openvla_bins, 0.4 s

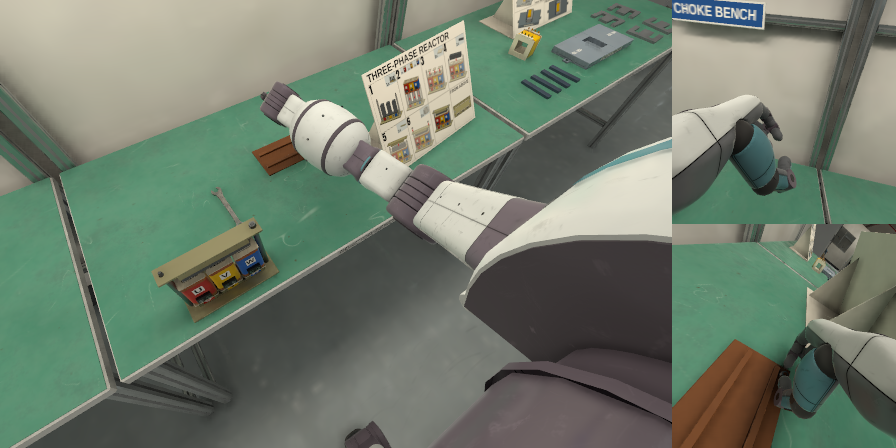R -52 -241 1036, -1 55 84, 82 -47 32, 7, tips 24 39 133, 26 78 135, 9 54 92. L -790 20 413, 12 -24 96, 84 54 2, 18, tips 24 -31 134, 25 -86 135, 8 -54 93. Base. Camera 1500, 0 -55 -83

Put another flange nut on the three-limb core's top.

128 128 128 128 128 128 0 128 131 128 128 125 128 128 128 128 128 128 128 128 128 128 40 128 128 128 128 128 128 128 128 128 128 128 128
